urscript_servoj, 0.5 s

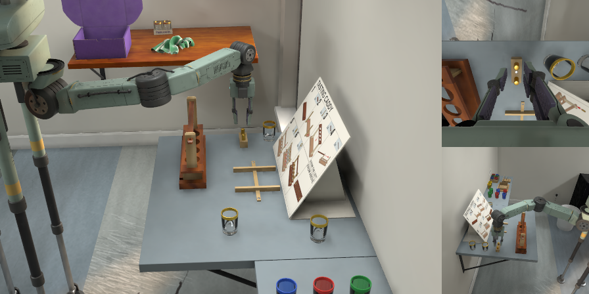R joints 21 99 -91 66 -81 93 -45, 848 137 89, -1 0 -100, 100 -1 -1, 32. Torso joints 617. Base. Camera 746 -1567 942, 1 87 -49, 100 -3 -2
servoj([0.3615, 1.7342, -1.5958, 1.1455, -1.4073, 1.6193, -0.7779])
rq_move(187)
set_torso([0.617])
set_base([0.000, 0.000, 0.0000])

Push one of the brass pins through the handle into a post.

servoj([0.3581, 1.7240, -1.6040, 1.1399, -1.4173, 1.6065, -0.7821])
rq_move(195)
